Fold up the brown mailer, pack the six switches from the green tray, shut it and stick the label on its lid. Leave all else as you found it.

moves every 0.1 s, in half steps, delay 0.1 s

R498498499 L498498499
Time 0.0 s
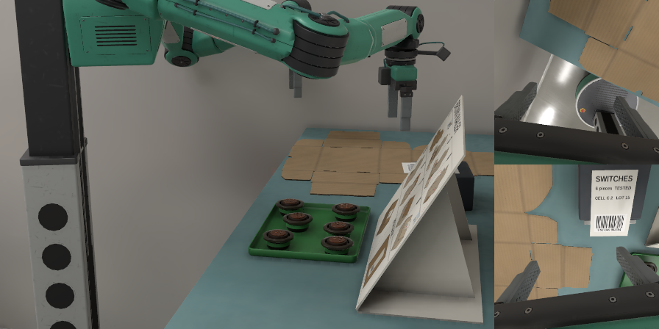C516 R584603690500600499505499400110e530548614 L532610806499600500506500400110e453581845

B499495503
R497498497 B495483510
B491468520
L495492487 B488457527
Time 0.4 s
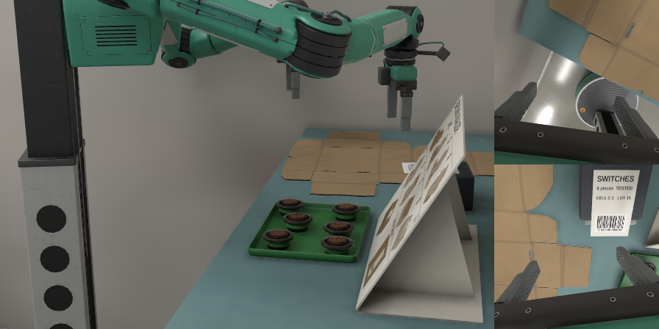C516 R583603690499600499507499400110e531548612 L529611805499600499508499400110e450581843

B486452529
B487453528
B489461524
B493474517
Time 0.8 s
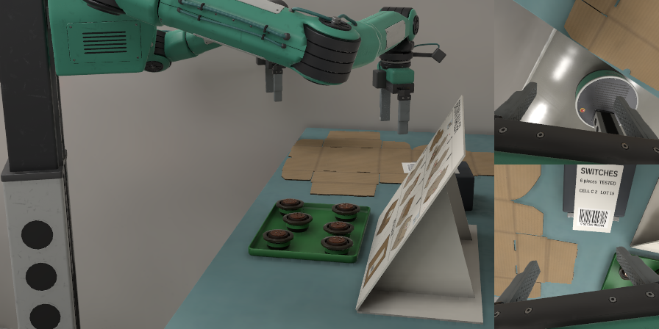C516 R579602681500600500516500401110e534548601 L516609791499600500516500401110e435581824

hold
hold
hold
hold
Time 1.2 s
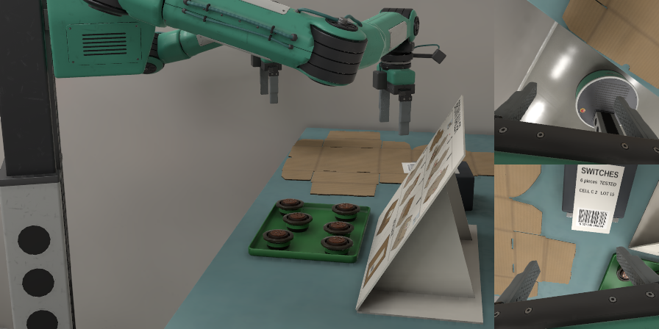C516 R579603682499600499518499402110e536548599 L514610790499600500518500402110e430581818

hold
hold
hold
hold
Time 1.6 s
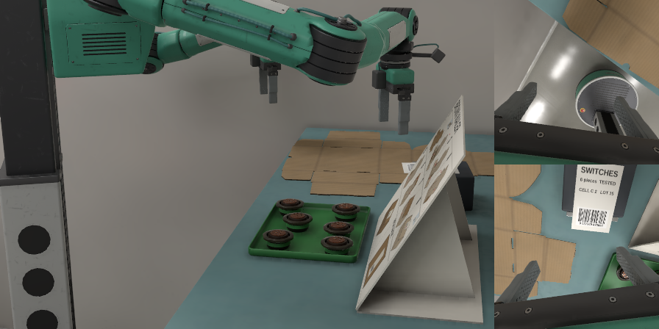C516 R579602681500600499518500402110e536548599 L513610789499600500518500402110e429581818

hold
R498498499
R498500496 L498498496
R498510496e501512503 L498508496e505512499
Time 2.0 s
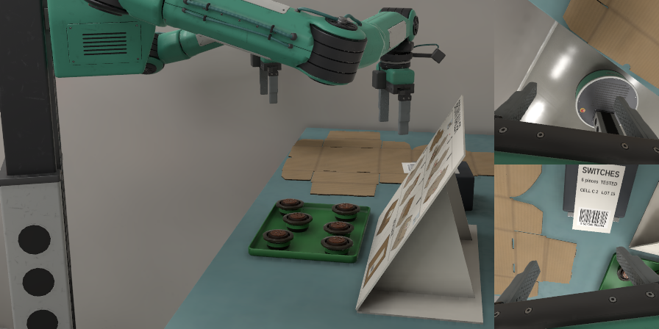C516 R579603681500600499518499402110e536548599 L513610790499600500518500402110e430581818

R498526496e501530503 L498526499e505530499
R498540499e500542504 L498540499e504542498
R500546500e500544504 L498546499e502544497
R498546499e500542504 L498546499e501542498
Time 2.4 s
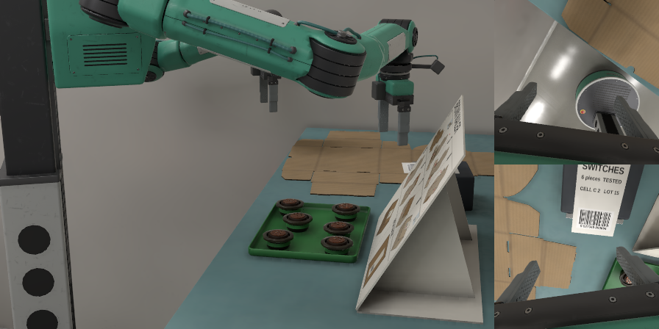C516 R579610681499600499518499402110e536553599 L513617790499600500518500402110e429586818

R498538496e501540503 L498538496e505540499
R498522496e502534501 L498522496e509536501
hold
hold
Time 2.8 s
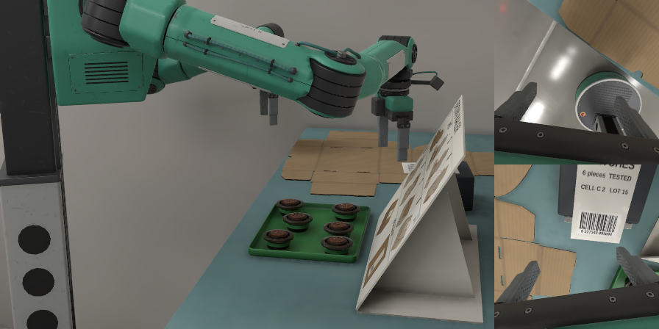C516 R579617681500600499518499402110e536562599 L513625789499600500518500402110e429595818

hold
hold
hold
hold
L504500498
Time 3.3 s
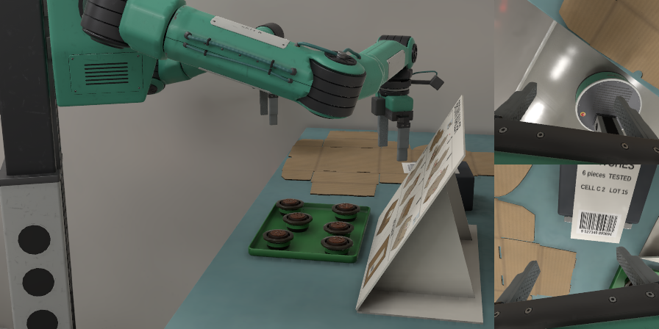C516 R579617681500600499518499402110e536562599 L513624789499600500518500402110e430595818

L515504495497502501500
L528508491495504501500
L541510489493506500500e542502492
L555512485493508500500e553498491
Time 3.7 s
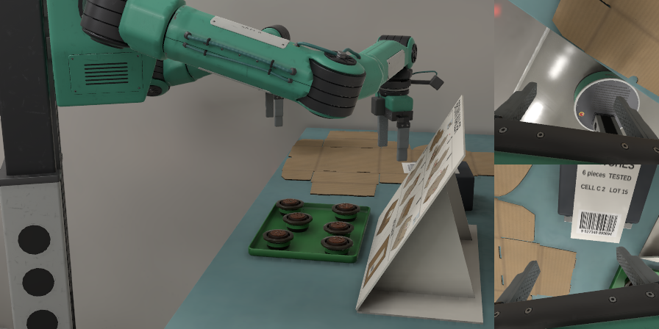C516 R579617681500600499518499402110e536562599 L517626789498600498517498401110e433596817

L566514482492508502500e565498484
L575512478490510501500e574494480
L583510476490512501500e581488480
L589506473491514499500e589484477
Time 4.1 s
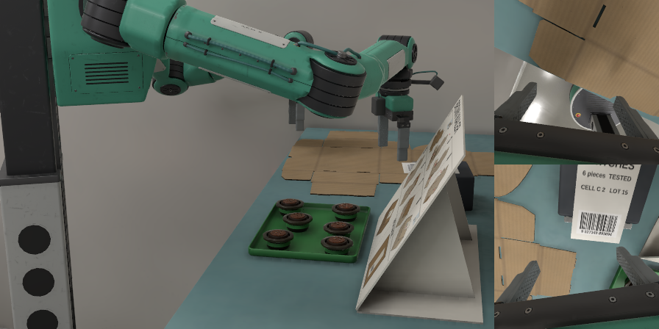C516 R579617681500600499518499402110e536562599 L534630785496599490509490401110e446595814

L594500473494514499500e594476473
L596494474494514499500e595466471
L596486477497514498500e596458470
L595480479499514497500e594450469
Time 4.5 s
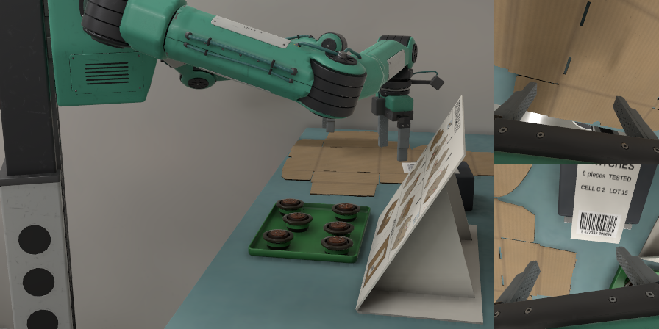C516 R579617681500600499518499402110e536562599 L555630780494599485499485401110e466590809

L591472483502512497500e587444469
L585464489503512495500e581440468
L576460495504510493500e573440470
L569458500506508494500e564442470
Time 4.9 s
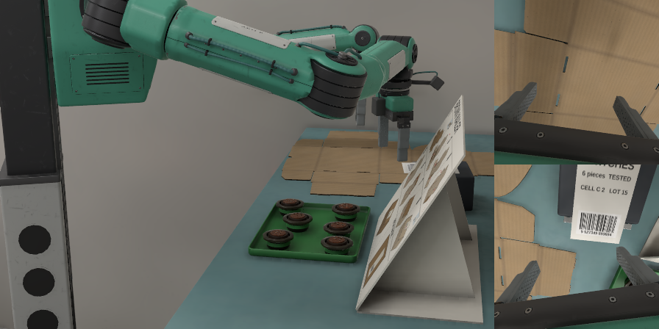C516 R579617681500600499518499402110e536562599 L573625777494599486490486402110e485578803

L558460503506506494500e554446471
L548460505506506494500e544450475
L535464507506504494500e537458480
L525474505505502496500e527470481
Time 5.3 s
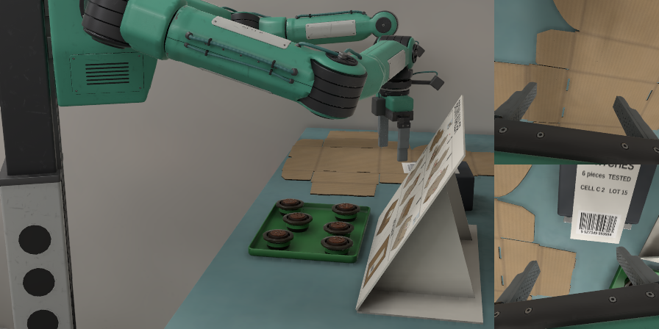C516 R579617681500600499518499402110e536562599 L588616778497600491483491402110e496566797

L514482504
L504490500
hold
hold
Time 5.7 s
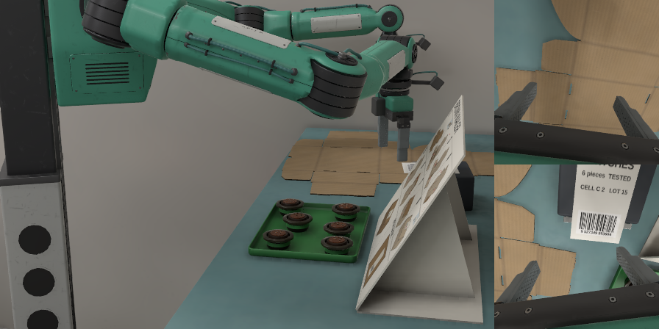C516 R579617681500600499518499402110e536562599 L591613779498600493483492402110e499562796

hold
hold
L495498497
L495496497
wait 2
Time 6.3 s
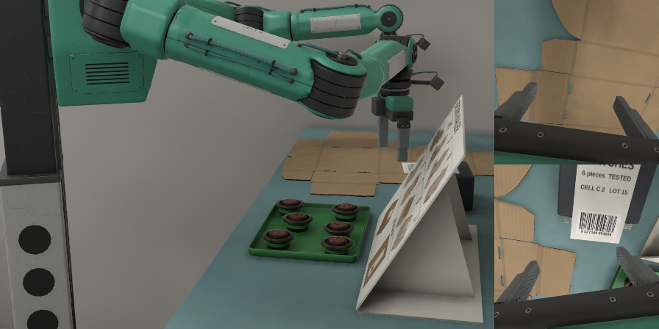C516 R579617681500600499518499402110e536562599 L591613779498600493483493402110e499562796

R496500507500502500496 L497500498501500498496
R491504543500508500500 L497512498
R485506582500514500496 L498524499500500500495
R482508600500516500500 L497530501
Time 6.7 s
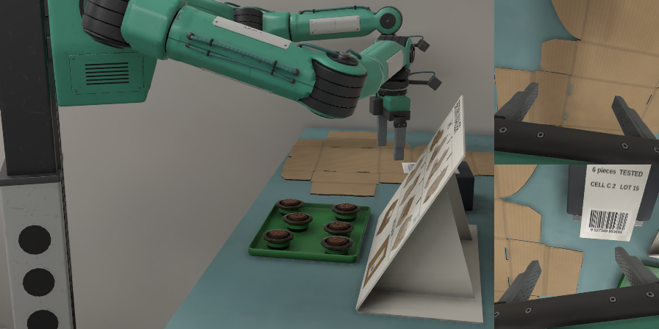C516 R578618687499600499514500401102e537563602 L590615778499600493483493402101e498563796

R482510600501516498497 L497530501500500500496
R480508599501518498500 L498530499
R480508599501518498496 L498528496500500500496
R483508598501516498500 L497528498
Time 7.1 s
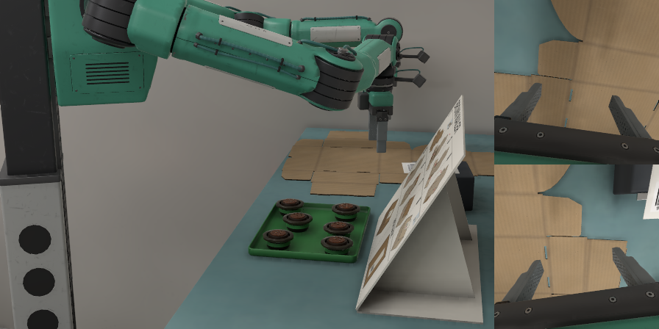C516 R575620710499600499500499400095e538564622 L591622779499600493483493402093e498566794

R481510597503516499496 L498530499501500498496
R481516593503516499500e475510599 L498530499
R484524583501516498500 L498528496500500500495
R486540564501512498500 L498528496
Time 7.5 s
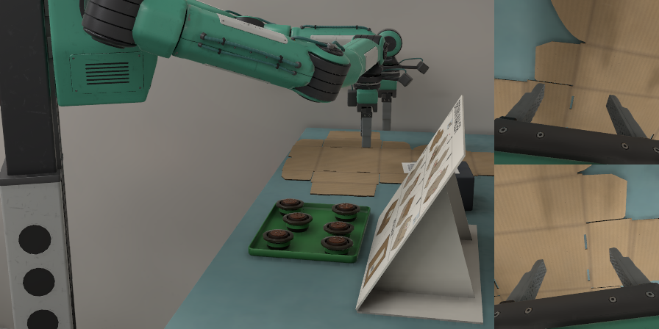C516 R571624732499600500488500401091e534565644 L591630779499600493483493402084e498568793

R490554541501506498500 L498528496501500498496
R495566516 L498528496
R497564501 L498526496502500501500
R499538497 L498516499
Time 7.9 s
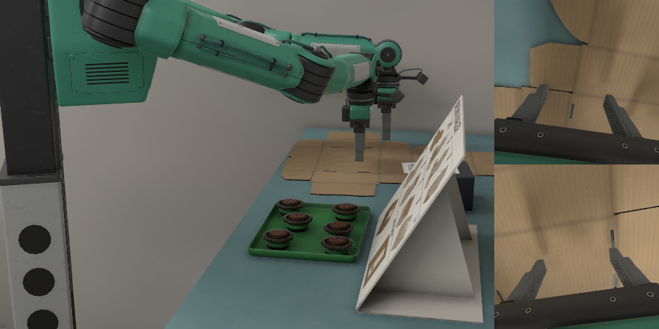C516 R570637740500600500483500401091e528568657 L590636779499600493483493402080e498571791

R498512496
hold
R498496496500502500500
R499496497
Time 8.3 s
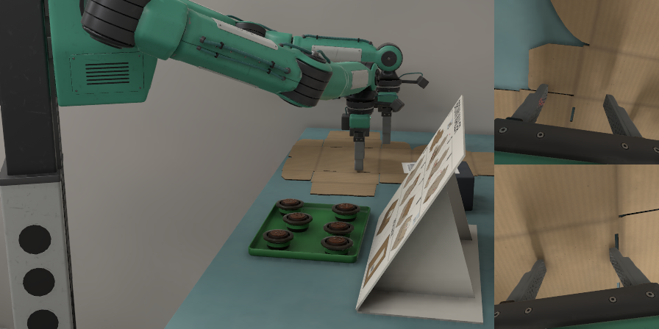C516 R570640740500600500483500401091e527570658 L591638779499600494483494402080e499572790

hold
hold
L498496496
R496496495
L499494495
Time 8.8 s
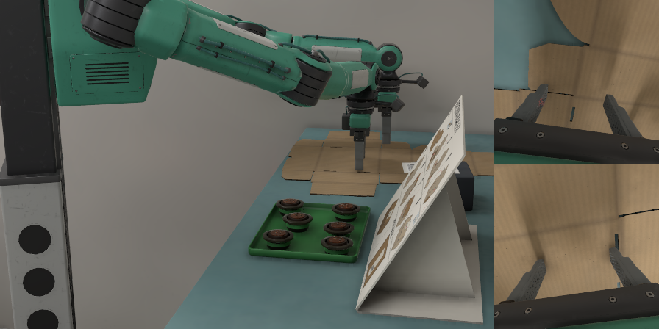C516 R570640740500600500483500402091e527570658 L591638779499600494483494402080e499572790

R496496495
hold
L497498498
hold
R498500496
R498508496
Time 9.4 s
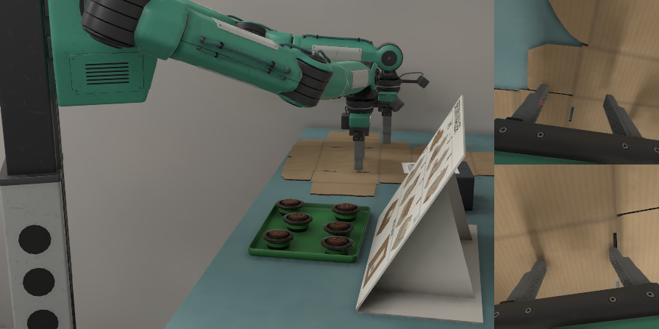C516 R569640740500600500483500402091e527570658 L591638778499600494483494402080e499571790

R499518497
R499520497
R499524497
R499526497
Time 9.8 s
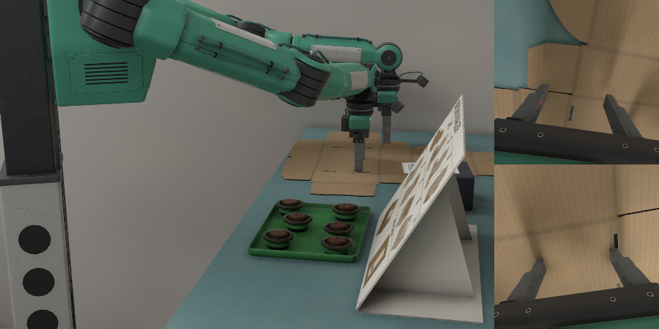C516 R569641739500600499482499402091e526570659 L590637778499600494483494402080e499571789

hold
hold
R494526494
R483526486
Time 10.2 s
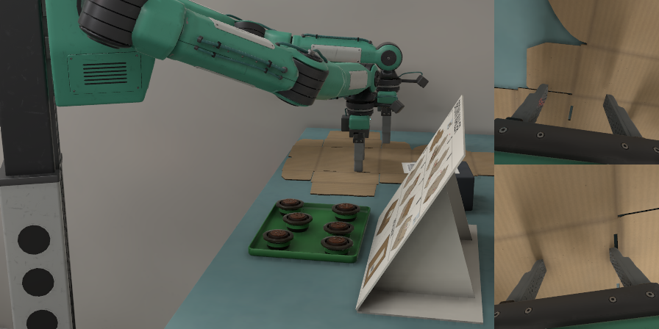C516 R569641739500600499482499402091e526570659 L590637778499600494483494402080e499571789

R465526473
R444526456
R433526448
R446526450
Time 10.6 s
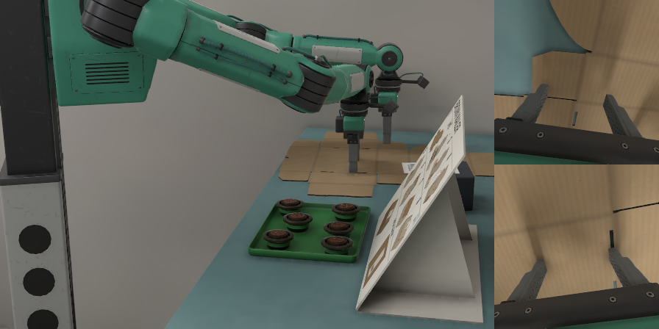C516 R564641736501600499483499401090e529573651 L591638779499600494483493402080e499571789

R458526464
R476526482
hold
R491526495
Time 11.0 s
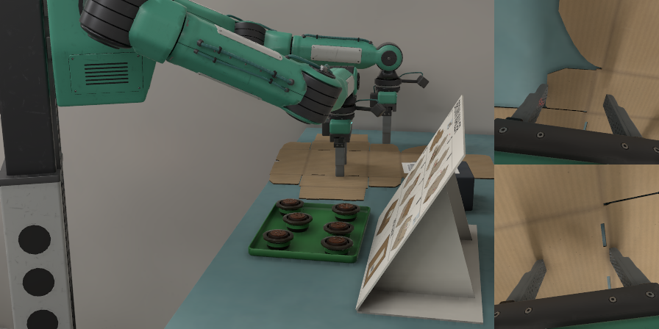C516 R557641730501600499483499401091e530575642 L591638778499600494483494402080e499571789

R493526496
hold
hold
hold
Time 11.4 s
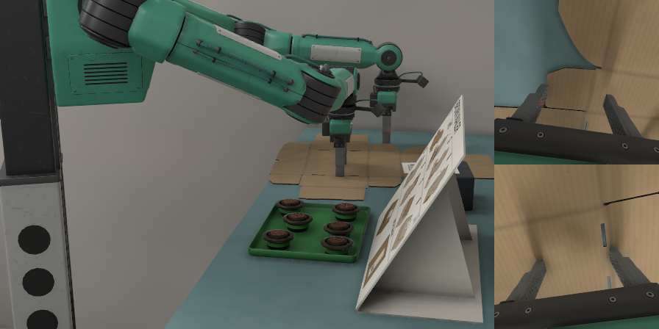C516 R557641730501600499483499401091e530575642 L590637778499600494483494402080e499571789

L502502501
L502504504
L501506505500498500500
L502508504
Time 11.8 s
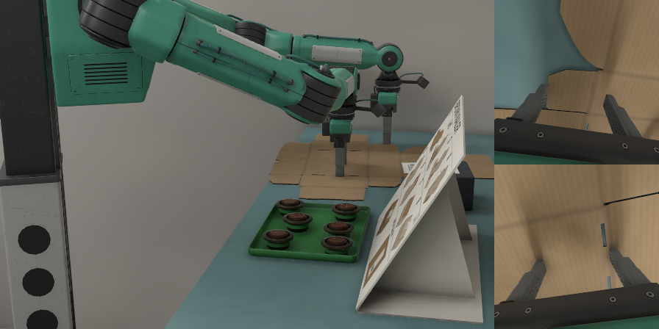C516 R557641730501600499483499401091e530575642 L591638779499600494483494402080e499571789

L504508505
L504508505
L502508504498498499500
R493526496502500501500 L502508504
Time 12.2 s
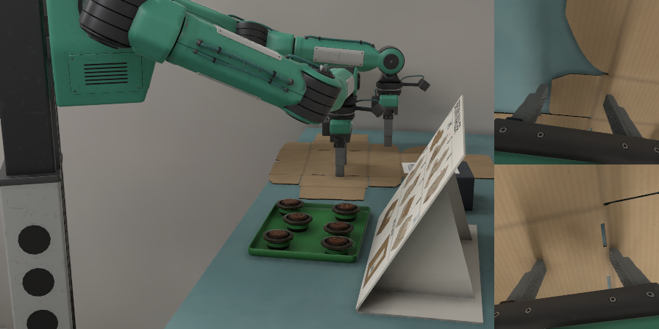C516 R557641730501600499483499401091e530575642 L592640780499600493484493402080e500571787

L503506506
L502506504
L500508500
L498510499
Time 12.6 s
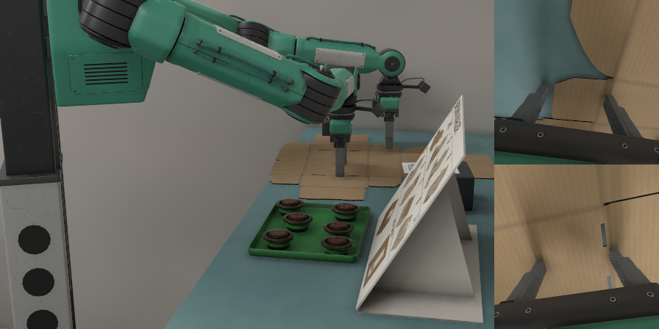C516 R557641730501600499483499401091e530575642 L593642781499600493485493401080e501571786

L498508499
L498498499
hold
hold
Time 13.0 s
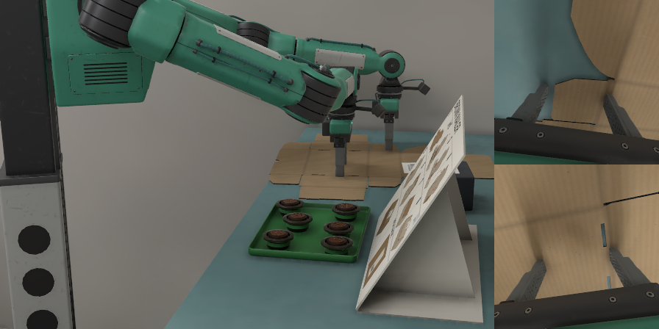C516 R557641730501600499483499401091e530575642 L592643781499600493485493401080e501571785

hold
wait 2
L495502488
L491506479
L490506478
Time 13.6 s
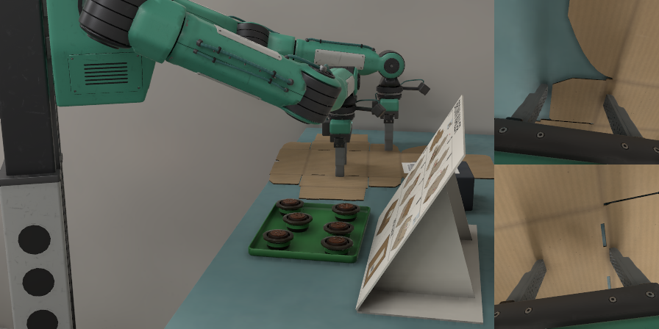C516 R557641730501600499483499401091e530575642 L592643780499600493484493401081e501572785

L493504480
hold
hold
L495500485
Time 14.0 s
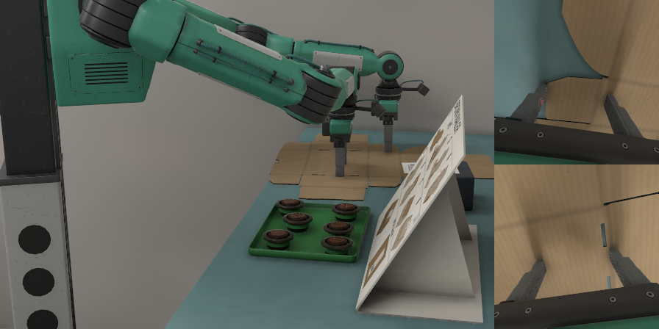C516 R557641730501600499483499401091e530575642 L592643779500600495484495401082e500573786

L495494485496500502500
L494486487
L494478487
L494468483492500502500
L494460478489500503500
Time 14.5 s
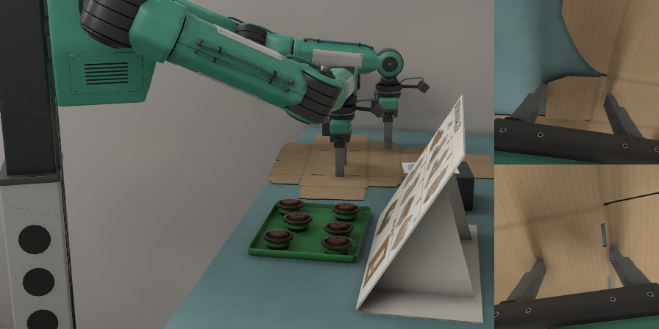C516 R557641730501600499483499401091e530575642 L592641779500600495484495401082e499572788

L492458470486500504500
L491458463484500504500
L489466450482500503500
L486478439482500503500
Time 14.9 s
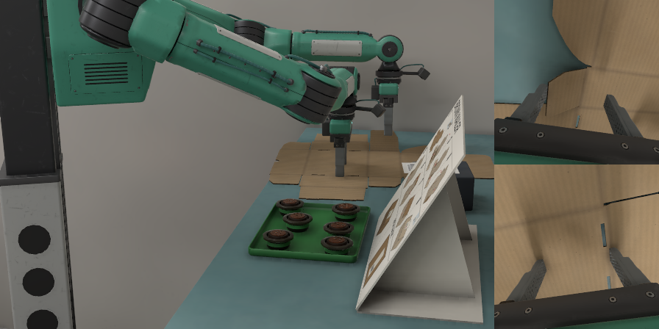C516 R557641730501600499483499401091e530575642 L591632776499599489484489402082e499570790

L485494434481500505500
L485512434480500507487
R493528496 L486534441480500507500
L488554452480500507479
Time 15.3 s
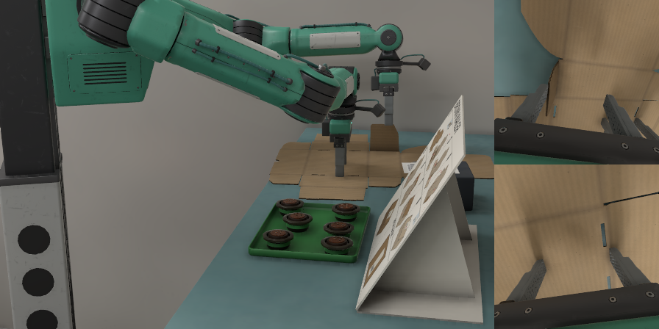C516 R557641730501600499483499401091e530575642 L590624766499598480484480403081e499571789

R493530496 L490572465
L493574475492498502495
L497542477
L496528484e502506489
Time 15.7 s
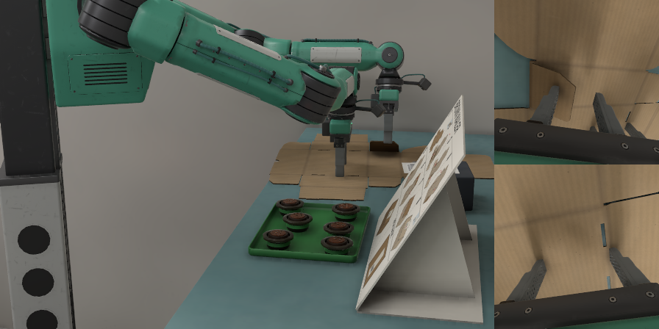C516 R557641730501600499483499401091e530575642 L588635755495595471485470406050e499577784

R493526496 L497516489
L499500497500500500500
L500480507507500500500
R493528496 L502464520515500497500
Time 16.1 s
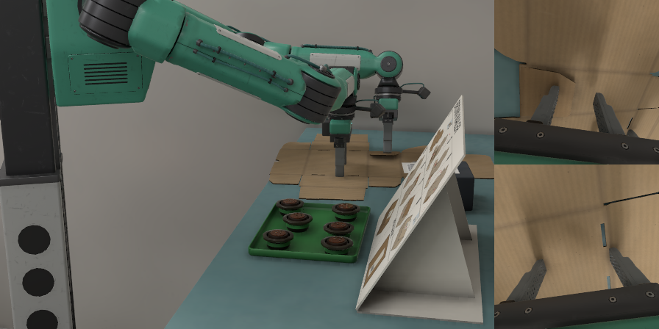C516 R557641730501600499483499401091e530575642 L587639753495595470485470406050e498578784

L505464540523500497500
L509476556528500495495
L519490567531500495500
L522502566530500496500
